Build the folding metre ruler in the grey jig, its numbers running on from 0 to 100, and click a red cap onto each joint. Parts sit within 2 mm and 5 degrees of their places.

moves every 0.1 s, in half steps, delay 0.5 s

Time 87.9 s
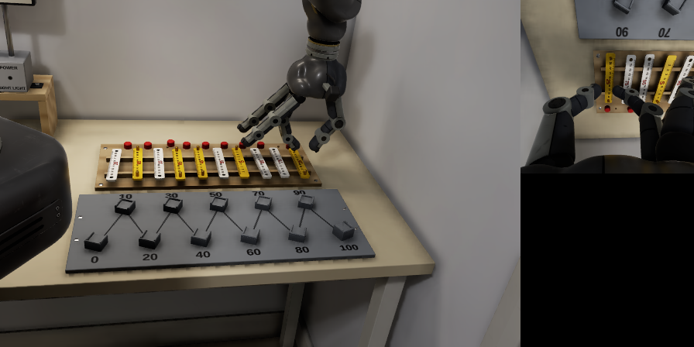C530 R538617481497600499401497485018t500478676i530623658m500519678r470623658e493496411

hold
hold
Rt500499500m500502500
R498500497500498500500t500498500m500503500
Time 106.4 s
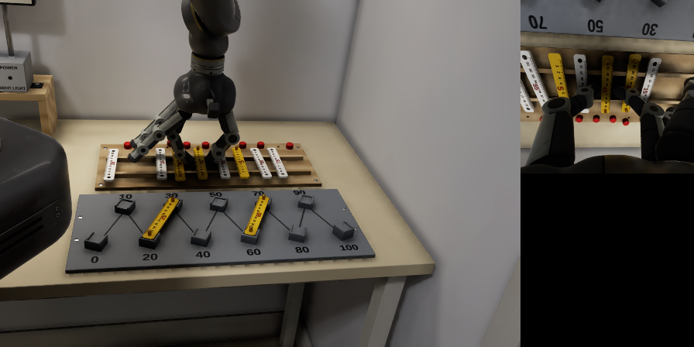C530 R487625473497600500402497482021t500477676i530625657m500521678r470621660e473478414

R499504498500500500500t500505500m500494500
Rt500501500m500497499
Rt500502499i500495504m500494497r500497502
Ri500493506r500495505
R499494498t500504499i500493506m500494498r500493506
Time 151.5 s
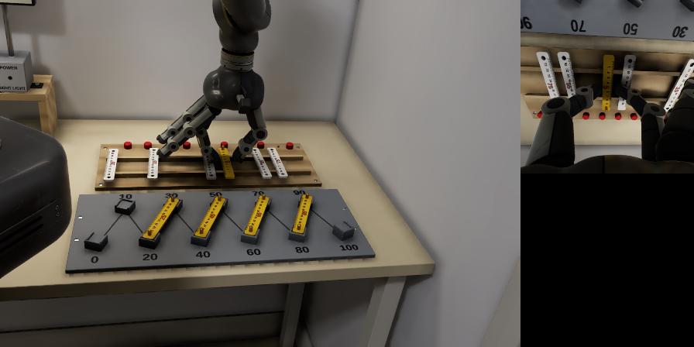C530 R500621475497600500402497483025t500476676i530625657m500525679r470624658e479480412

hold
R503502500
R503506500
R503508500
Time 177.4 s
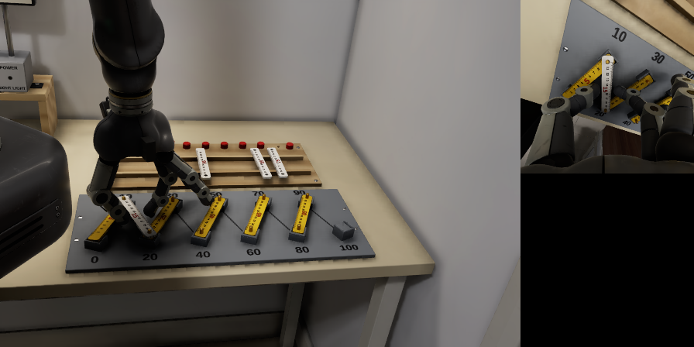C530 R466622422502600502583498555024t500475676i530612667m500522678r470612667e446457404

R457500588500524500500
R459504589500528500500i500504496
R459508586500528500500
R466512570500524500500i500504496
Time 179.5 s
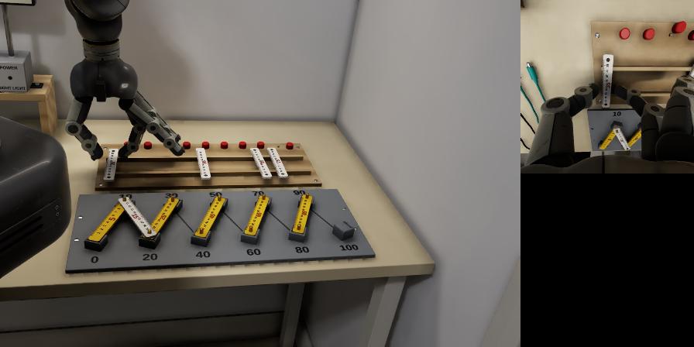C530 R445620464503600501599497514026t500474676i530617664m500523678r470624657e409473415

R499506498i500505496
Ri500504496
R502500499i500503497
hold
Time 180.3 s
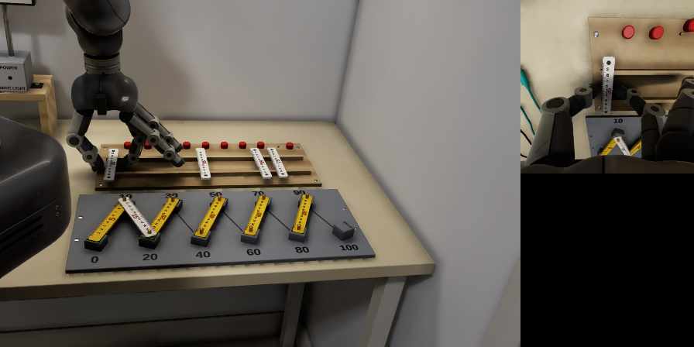C530 R446625464503600501599497514026t500474676i530623658m500523678r470624657e410476418

Rt500505500m500496500
Rt500506500m500495500
Rt500503500m500495500
Rt500500499m500495500
Rt500500499m500495500
Rm500495500
Rm500495500
Rm500495500
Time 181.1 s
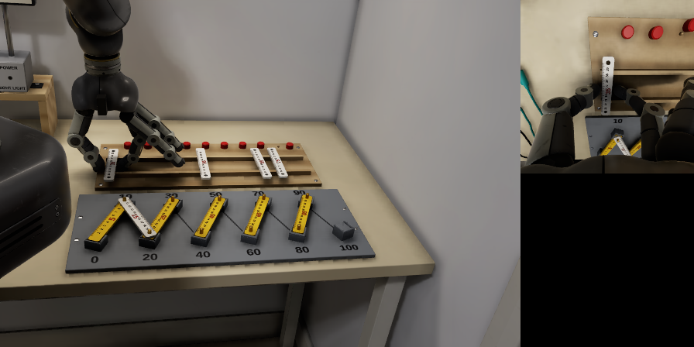C530 R445626464503600501599497514022t500476677i530624657m500521678r470624657e410476418

Rm500494500
Rt500502499m500498499
R500500500t500505499i500496504m500496498r500496504
R500486497i500493506r500493506
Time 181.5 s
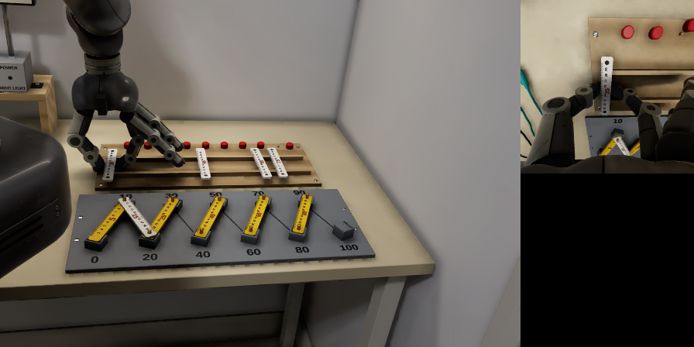C530 R446626464503600501599497514018t500475676i530624657m500516678r470624657e410476418

R506466495498496501500t500505499i500493506m500495498r500493506
R518458483500480500500
R527462473500460500500i500496503r500496503
R532472467498442501500
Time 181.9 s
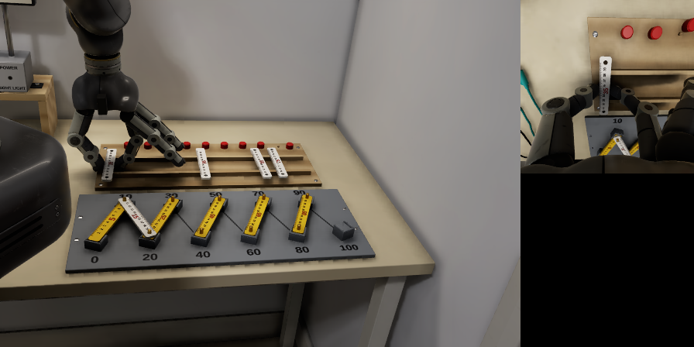C530 R446625464503600501599497514016t500475676i530624657m500513678r470624657e410476418

R535480467498430501500i500497502r500497502e555464482
R532488469500426500500i500497502r500497502
R529490469500426500500i500497502r500497502
R532492469498426501500i500497502r500497502
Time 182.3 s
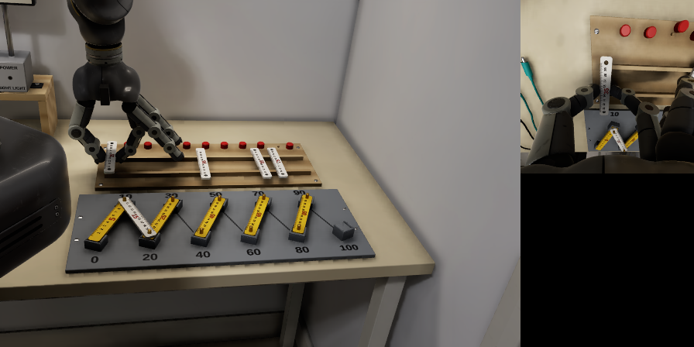C530 R447620463503600501598497521014t500476676i530618663m500514678r470618663e411471414

R532494469498426501500
R530496471500426500500
R530496471500426500500
R530496471500426500500
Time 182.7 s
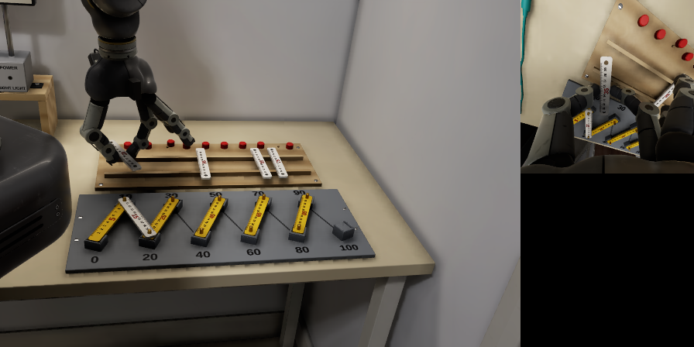C530 R454615456502600502575497566014t500476676i530614666m500514678r470614666e423462410

R530500471498426501500
R529500472500428500500
R529500472500428500500
R529500472500426500500
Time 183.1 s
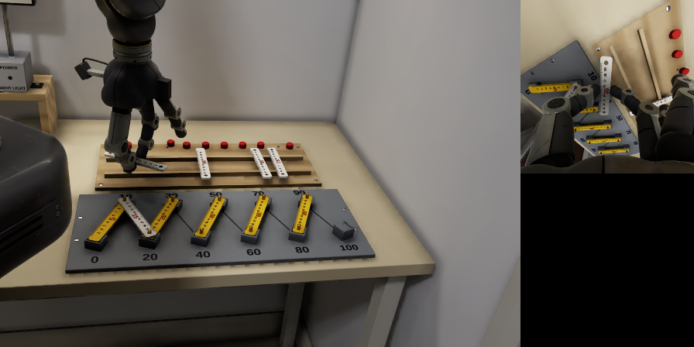C530 R462613448500600503520497598014t500476676i530611667m500514678r470611667e441457405

R530500473500426500500
R527502473500426500500
R526502474500426500500
R526504474500426500500
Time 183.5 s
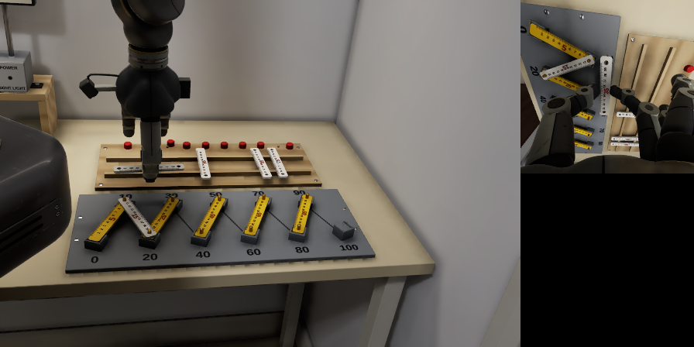C530 R468613443499600503471497596014t500476676i530611667m500514678r470611667e450455401

R526504474500426500500e533502484
R524504476500426500500e530502483
R523506477499426498500e535504483
R524508478499426498500e538508483
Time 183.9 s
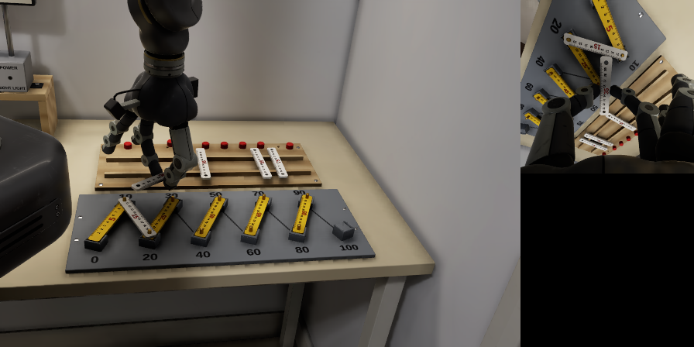C530 R474613436498600502419497558014t500476676i530611667m500514678r470611667e464455395

R522510480500428500500e534508485
R518510483500440500500
R513512487500452500500
R508516491500470500500
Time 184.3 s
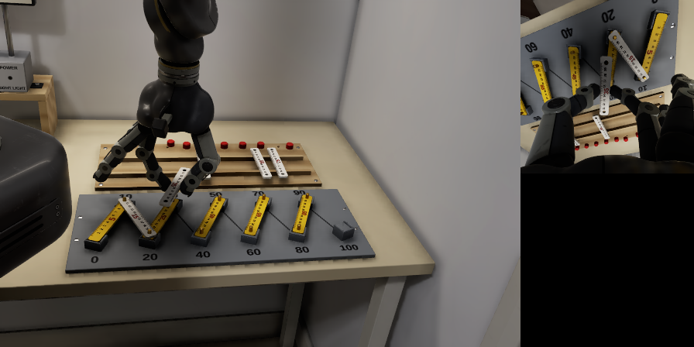C530 R479614431497600501401497511014t500476676i530611667m500514678r470611667e469455392

R503518495500484500500
R502512499
R500506500
R500502500500500500500
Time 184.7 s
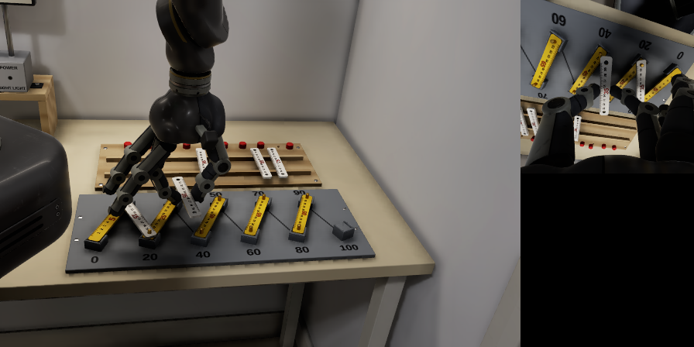C530 R484617426498600499411498455014t500476676i530611667m500514678r470611667e478457389

hold
hold
R498500497
R495500494
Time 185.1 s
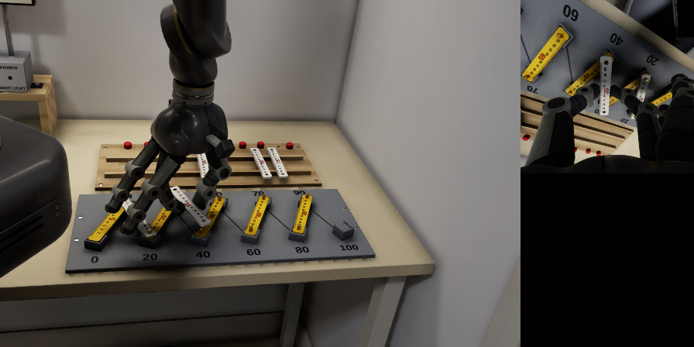C530 R485620425498600498417497445014t500476676i530611667m500514678r470611667e480459390

R496504495
R499506498
R500508500
R500510500
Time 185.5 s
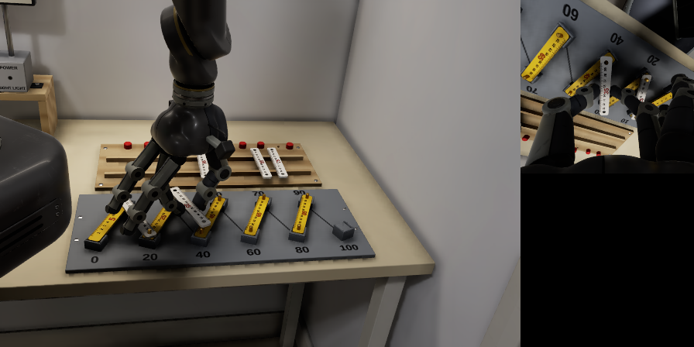C530 R485620425498600498417497445014t500476676i530611667m500514678r470611667e480459390

R500510500
R500510500
R500508500
R500508500
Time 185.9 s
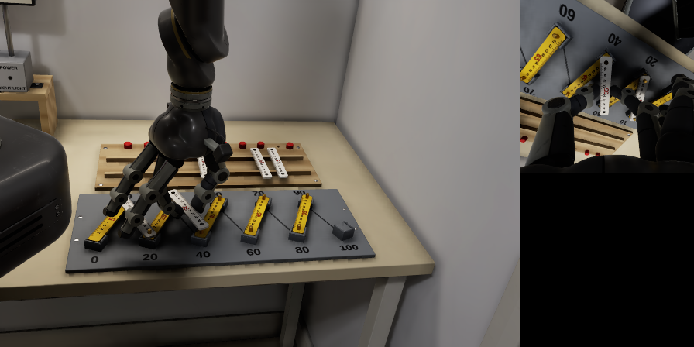C530 R485621425498600498417497445014t500476676i530611667m500514678r470611667e480460391

R500506500
R500504500
hold
hold
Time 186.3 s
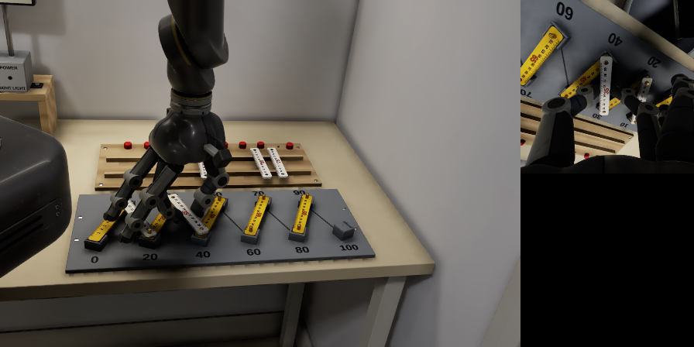C530 R484623425498600498417497445014t500476676i530611667m500514678r470611667e480461393

Rt500502499m500498499
Rt500500499m500499500
R500498500t500498500m500501500
Rt500497500m500503500
R500498497t500496500m500504500
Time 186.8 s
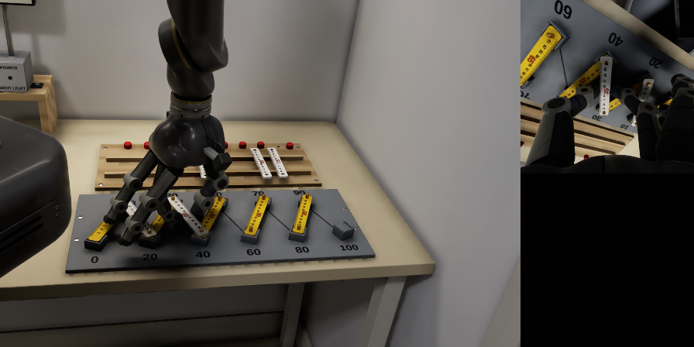C530 R484624425498600498417497445014t500476676i530611667m500514678r470611667e480462393

R500494500t500496500i500504497m500508500r500504497
R500480503t500499500i500508494m500507500r500508494
R501468507t500499500i500510492r500510492
R502462529500504500500t500501500i500509493r500509493
R504462556500510500500t500502500r500506495
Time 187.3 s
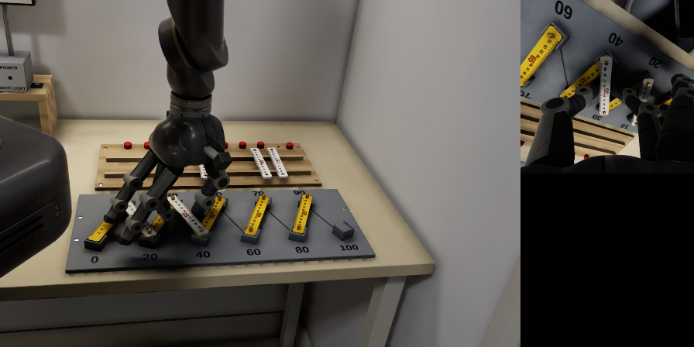C530 R485624425498600498417497445019t500474676i530611667m500516678r470611667e480462393

R508470581500516500500i500503497
R506482595500522500500i500501499
R507492599500524500500t500501500i500501499r500501499
R507500599500526500500
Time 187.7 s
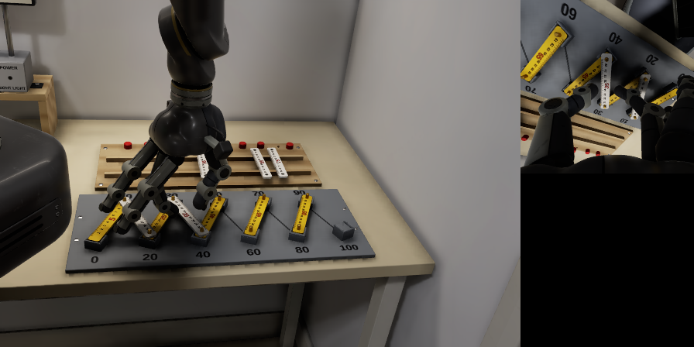C530 R485618427498600499416498446028t500472676i530621660m500523678r470621660e479458389

R507504599500526500500e490536552
R506508595502526499500
R504512582502524499500
R505516560502520499500
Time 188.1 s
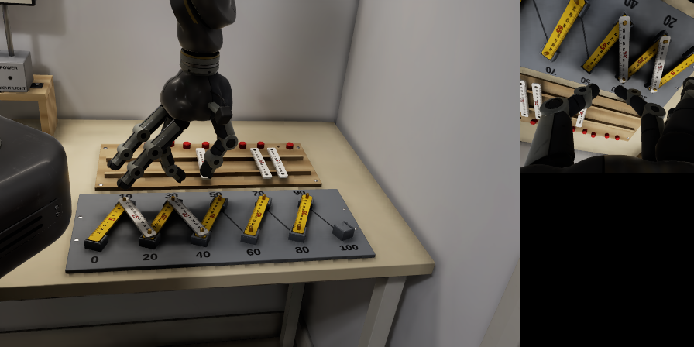C530 R486613447498600499409497459026t500474676i530624657m500523678r470624657e478461395

R503520536503512500500
R504520517503506500500
R502514506
R500506500
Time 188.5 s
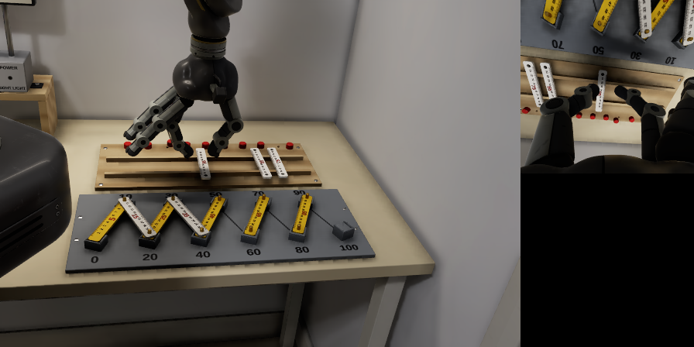C530 R487614465498600499403497476026t500474676i530624657m500523678r470624657e477468403

R499502498
hold
hold
R499500498500496500500
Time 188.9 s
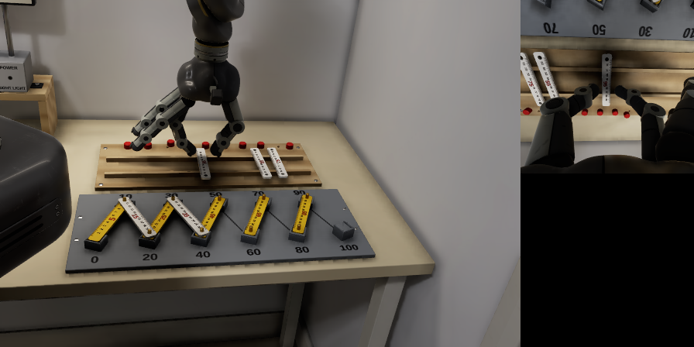C530 R488619473497600499401497485026t500474676i530624657m500523678r470624657e477475410

R499502498500494500500
R499506498500496500500
R500512500
R500518500
R500520500
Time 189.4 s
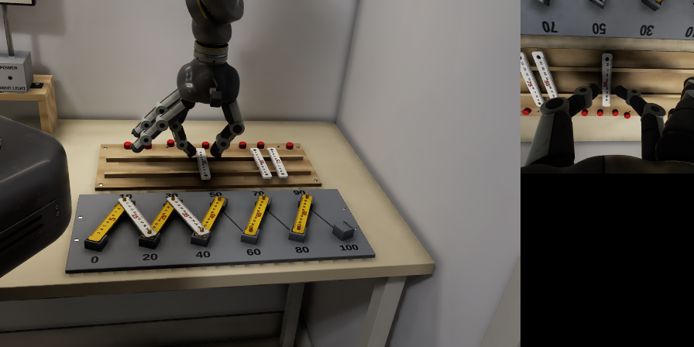C530 R488619473497600500401497484026t500474676i530624657m500523678r470624657e477475410

R500520500
R500516500
R500512500
R500506500
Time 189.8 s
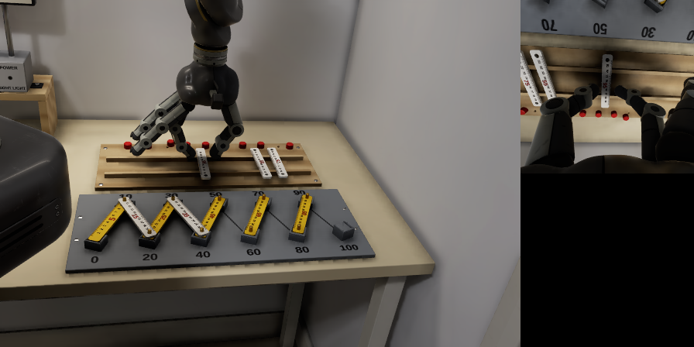C530 R488620472497600500402497481026t500474676i530624657m500523678r470624657e477476410

hold
hold
Rt500504500m500494500
hold
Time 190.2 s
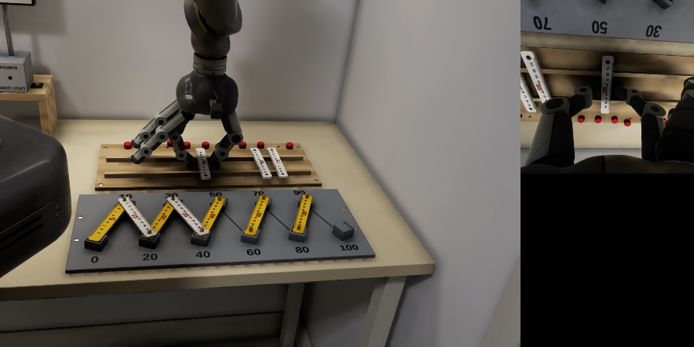C530 R488625472497600500402497481026t500474676i530624657m500523678r470624657e478479412

Rt500505500m500494500
Rt500505500m500494500
Rm500494500
R499504498t500501500m500497499
Rt500502499i500495504m500495497r500495504
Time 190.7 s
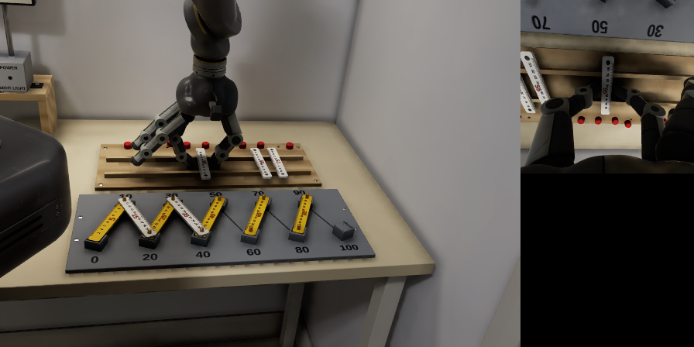C530 R488625472498600500402498481024t500475676i530624657m500522678r470624657e478479412

Ri500493506r500493506
R500494497t500504499i500493506m500494498r500493506
R503476498i500493505r500494505
R517460489500510500500i500493505r500493505
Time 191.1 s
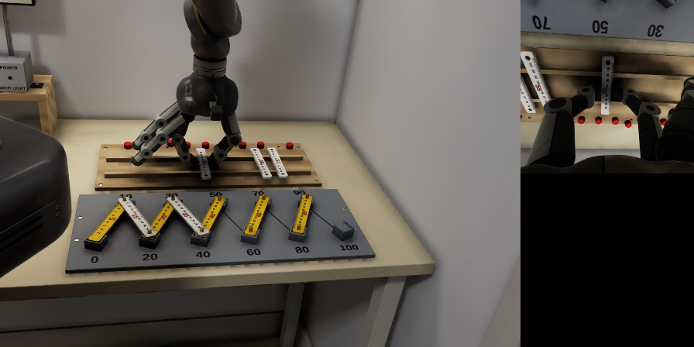C530 R488625472498600500402498481015t500478676i530624657m500517679r470624657e478479412

R537456476498528501500
R552464466498548501500
R560476463500564500500
R558484461500574500500
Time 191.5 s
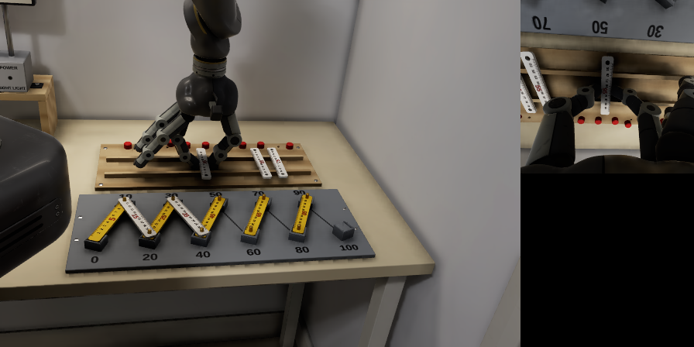C530 R488624472498600500402498481014t500478676i530618663m500516678r470618663e478477411

R558488464500576500500
R557494462500574500500t500504499i500499501r500499501
R557496462500574500500e498494494
R555496464498574501500
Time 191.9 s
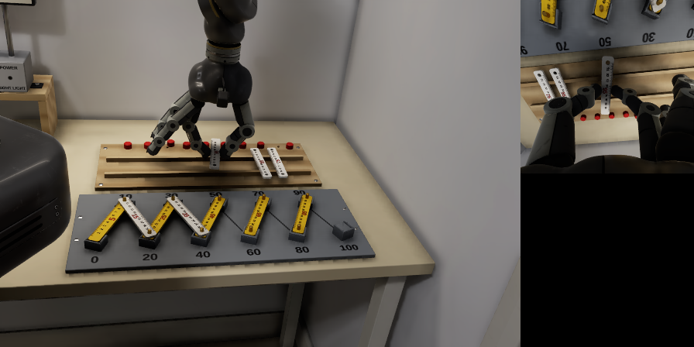C530 R497616467498600500400498508014t500478676i530612667m500516678r470612667e479471405

R554496465498574501500
R554498465499574498500
R554500465499574498500
R552502466500576500500
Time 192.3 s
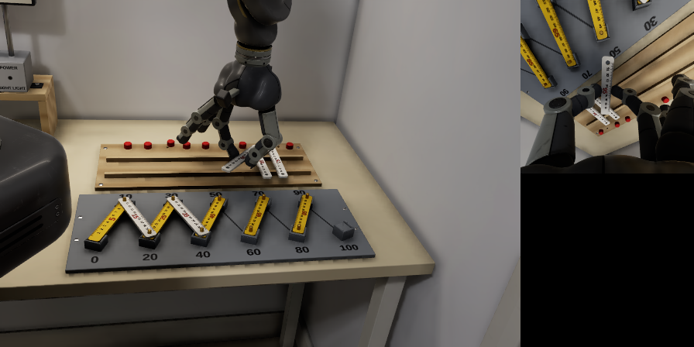C530 R510614458498600502422497562014t500479676i530611667m500516678r470612667e479468402

R551504467500576500500
R549504469499574498500
R548504470499574498500
R544506472502574499500
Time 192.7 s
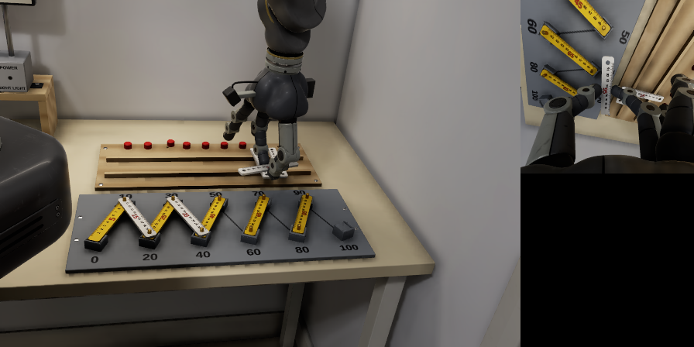C530 R522613450499600502468498595014t500479676i530611668m500516678r470611668e480469402

R543510471502574499500
R537510476500568500500
R529512482500556500500e498520520
R520516487499538498500
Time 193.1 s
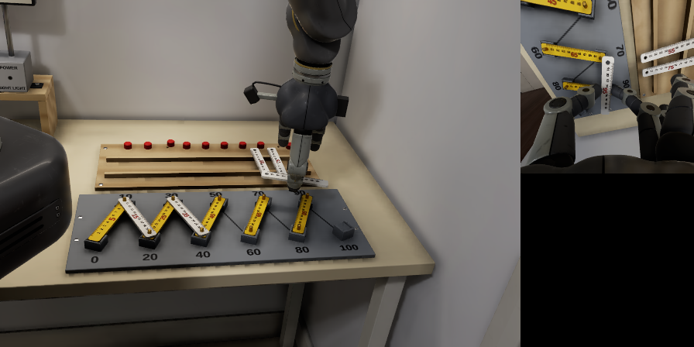C530 R533614443500600502527498596014t500479676i530611668m500516678r470611668e481471403

R512518493499522498500
R505516496500510500500
R503510498
R502504499502500499500
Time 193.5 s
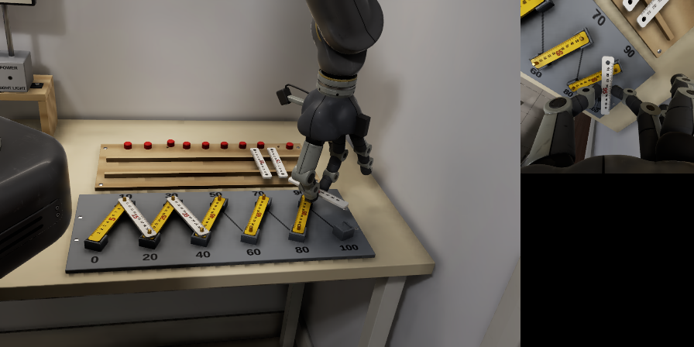C530 R542616438501600502573498568014t500479676i530611668m500516678r470611668e481475406

R500502500
hold
hold
hold
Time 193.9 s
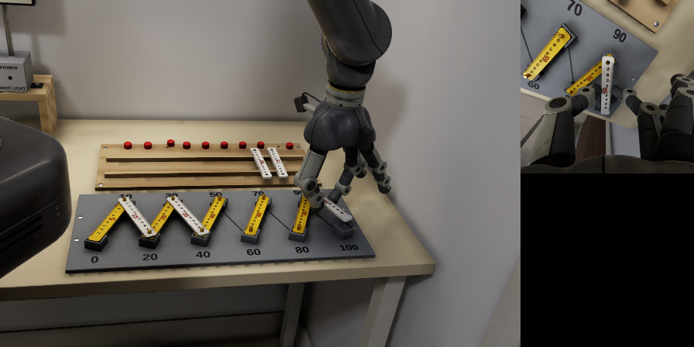C530 R544620436502600501583498556014t500479676i530611668m500516678r470611668e482477408

R500502500500502500500
R501506502
R501508502
R500508500
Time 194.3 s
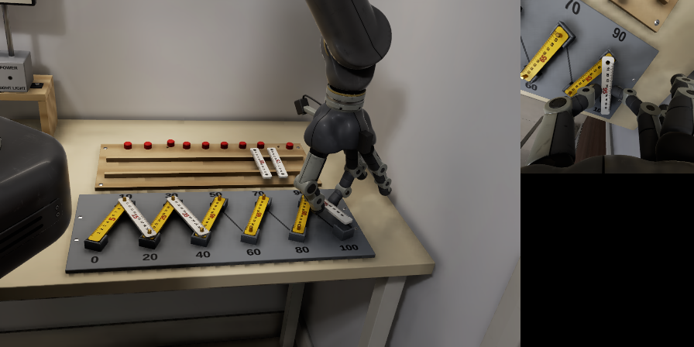C530 R544620436502600502582497557014t500479676i530611668m500516678r470611668e482477408

R500508500
R500510500
R501510502
R501508502
R500504500
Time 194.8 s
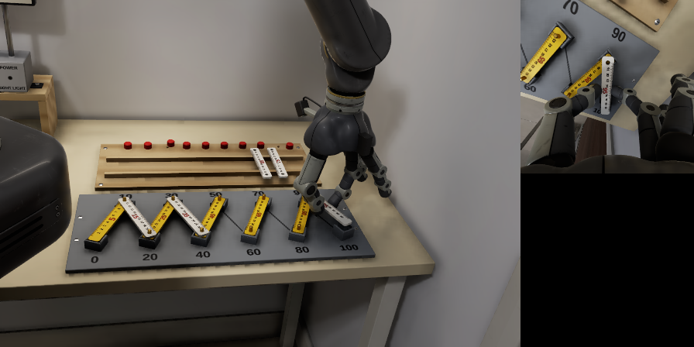C530 R544621436502600501583497556014t500479676i530611668m500516678r470611668e483478408

R499504498
hold
R500502500
hold
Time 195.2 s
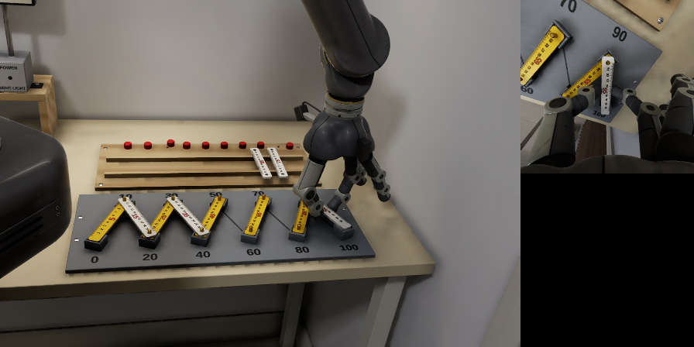C530 R545623436502600502583497556014t500479676i530611668m500516678r470611668e484480409

hold
R500500500t500502499m500497499
Rt500499500m500499500
R500500500t500498500m500502500
Rt500497500m500503500
R500498500t500496500m500504500
R500494500t500496500i500504497m500506500r500504497
R498478501t500498500i500509494r500509494
R496464508500498500500i500510492r500510492
R490462523498478501500i500509493r500508493
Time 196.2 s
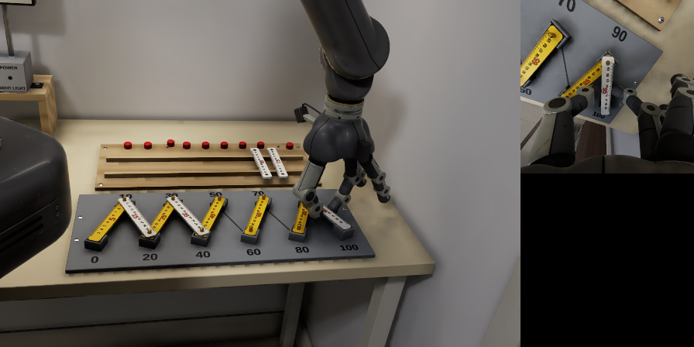C530 R545624436502600502583497556017t500477676i530611668m500517679r470611668e484480409

R483468537498456501500i500506495r500505495
R481476543500440500500r500504497
R479484545500430500500i500501499
R479492545500426500500
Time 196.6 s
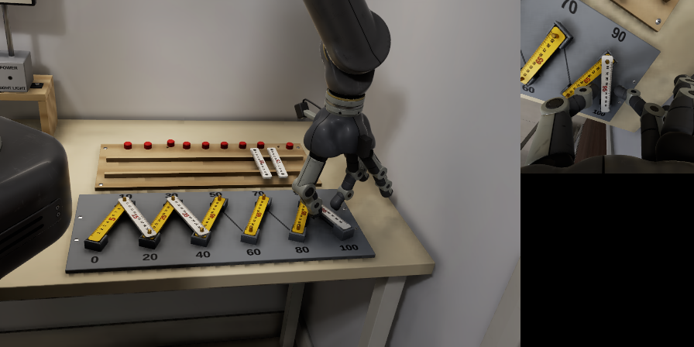C530 R544619437503600502583497556026t500474676i530618663m500523679r470618662e482477408

R481494543500426500500i500501499
R481496541500426500500i500502498
R481498541500426500500
R481500543500428500500
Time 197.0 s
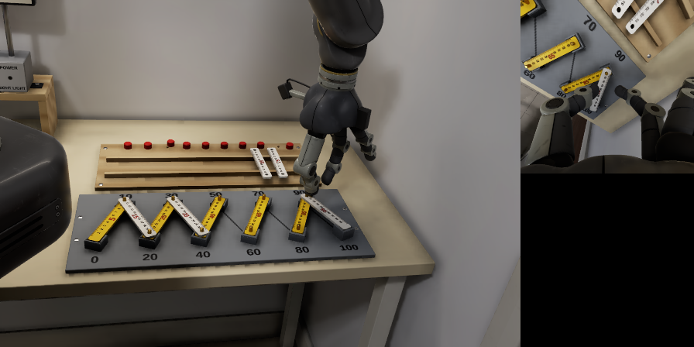C530 R540614446501600502551497586027t500474676i530624658m500524679r470625657e481474406

R482500542500428500500
R481500541500426500500i500503497e509514505
R481500541500426500500e509514505
R481502541500426500500e511516504
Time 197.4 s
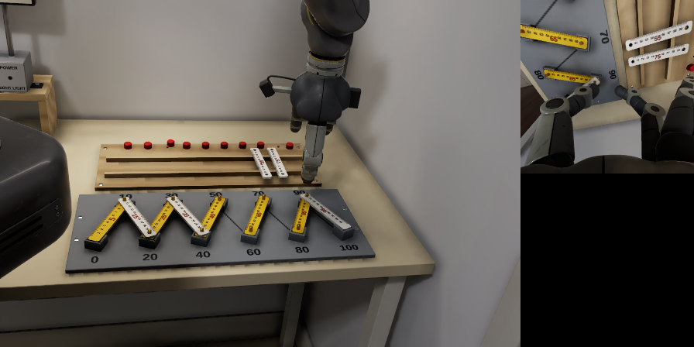C530 R536613455500600502496498600027t500474676i530623659m500524679r470625657e484475405

R483504537501426502500e514518504
R483504537501426502500e514520504
R485504535500428500500
R483508534500426500500
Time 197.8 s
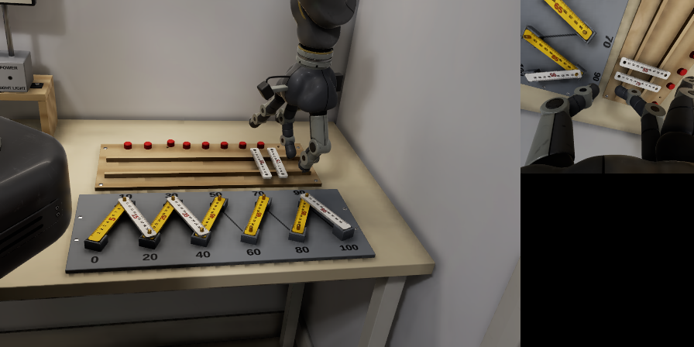C530 R532613464499600502448498585027t500474676i530623659m500524679r470624657e485477406

R485508532500428500500
R489510524500438500500
R492512519502452499500
R494516512502470499500
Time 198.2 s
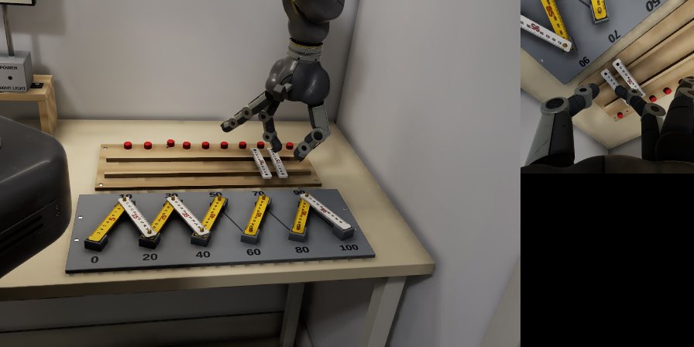C530 R528614473498600501407498537027t500474676i530622659m500524679r470624657e489483407

R496516508501484502500
R498512504500492500500
R500506500500498500500
hold
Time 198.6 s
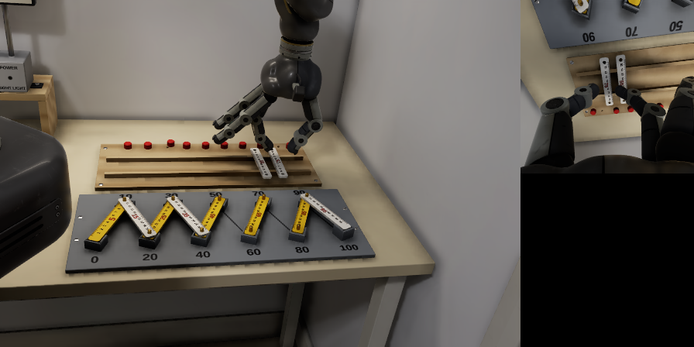C530 R525616478498600499400498494027t500474676i530622659m500524679r470624657e491487408

R500500500
hold
R500500500
Rt500501499i500502498m500498499
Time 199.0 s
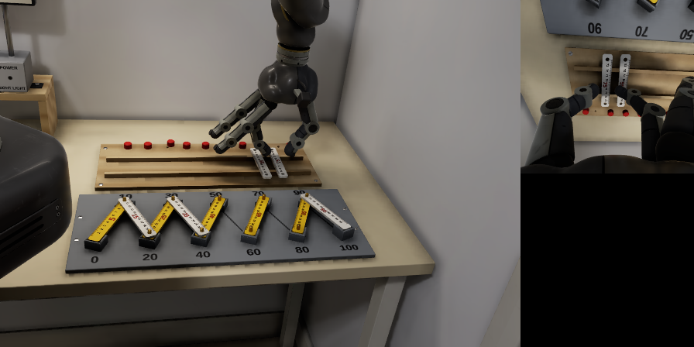C530 R525619480498600499402498481027t500474676i530622659m500524679r470624657e492490409

R506500501t500504499i500501499m500493498r500499501
R510500503t500501500i500503498m500499500r500500499
R510504503t500503499i500502498m500495498r500499500
R503508500t500500501i500503497m500502501r500502498
R499512498
R500512500i500501499r500505496
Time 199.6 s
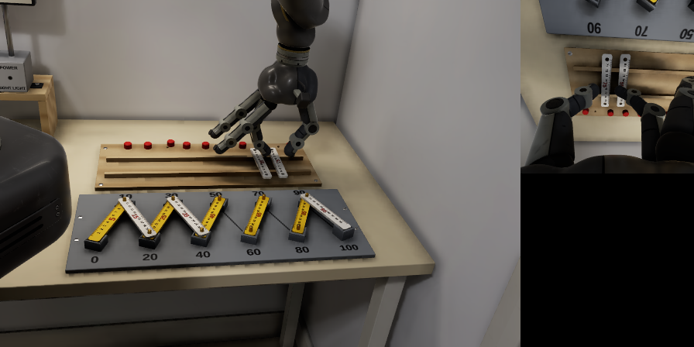C530 R525619479498600499402497482025t500474676i530622660m500523678r470624657e492490409

R500510500m500501500r500504496
R500510500r500502498
R500508500
R500506500
